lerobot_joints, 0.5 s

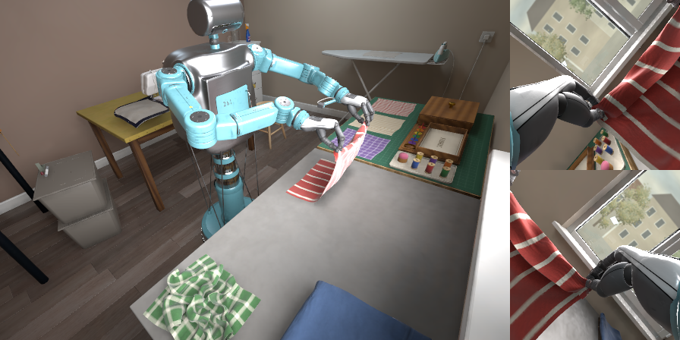R joints 82 25 -85 97 9 -65 73, 645 -53 1038, 55 0 -83, 82 21 54, 0, tips 18 44 122, 22 54 126, 7 48 122. L joints 64 49 -64 103 12 -48 56, 645 222 1021, 55 1 -83, -82 21 -54, 0, tips 18 -44 123, 22 -56 126, 4 -48 122. Torso joints 323. Base. Camera 899 -736 1461, -55 60 -58, 77 64 -7
{"right_j1.pos": 82.0, "right_j2.pos": 25.2, "right_j3.pos": -85.4, "right_j4.pos": 96.6, "right_j5.pos": 8.7, "right_j6.pos": -65.1, "right_j7.pos": 73.3, "right_grip.pos": 0, "right_thumb_x.pos": 18.2, "right_thumb_y.pos": 44.4, "right_thumb_z.pos": 122.4, "right_index_x.pos": 21.9, "right_index_y.pos": 54.5, "right_index_z.pos": 126.2, "right_middle_x.pos": 7.3, "right_middle_y.pos": 48.0, "right_middle_z.pos": 122.2, "left_j1.pos": 63.9, "left_j2.pos": 48.7, "left_j3.pos": -64.2, "left_j4.pos": 103.5, "left_j5.pos": 12.2, "left_j6.pos": -47.9, "left_j7.pos": 56.0, "left_grip.pos": 0, "left_thumb_x.pos": 18.1, "left_thumb_y.pos": -43.8, "left_thumb_z.pos": 122.7, "left_index_x.pos": 22.3, "left_index_y.pos": -56.4, "left_index_z.pos": 126.0, "left_middle_x.pos": 3.8, "left_middle_y.pos": -48.1, "left_middle_z.pos": 122.3, "t1.pos": 322.7, "forward.pos": 0.0, "left.pos": 0.0, "turn_left.pos": 0.0}

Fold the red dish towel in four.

{"right_j1.pos": 79.0, "right_j2.pos": 20.3, "right_j3.pos": -86.0, "right_j4.pos": 80.5, "right_j5.pos": 5.5, "right_j6.pos": -53.0, "right_j7.pos": 74.0, "right_grip.pos": 0, "right_thumb_x.pos": 20.5, "right_thumb_y.pos": 78.0, "right_thumb_z.pos": 102.1, "right_index_x.pos": 18.6, "right_index_y.pos": 25.7, "right_index_z.pos": 110.6, "right_middle_x.pos": 5.2, "right_middle_y.pos": 40.8, "right_middle_z.pos": 118.0, "left_j1.pos": 63.4, "left_j2.pos": 40.9, "left_j3.pos": -65.0, "left_j4.pos": 86.9, "left_j5.pos": 10.0, "left_j6.pos": -38.3, "left_j7.pos": 54.5, "left_grip.pos": 0, "left_thumb_x.pos": 21.2, "left_thumb_y.pos": -77.9, "left_thumb_z.pos": 101.7, "left_index_x.pos": 18.6, "left_index_y.pos": -28.1, "left_index_z.pos": 111.2, "left_middle_x.pos": 5.0, "left_middle_y.pos": -40.3, "left_middle_z.pos": 117.8, "t1.pos": 322.8, "forward.pos": 0.0, "left.pos": 0.0, "turn_left.pos": 0.0}
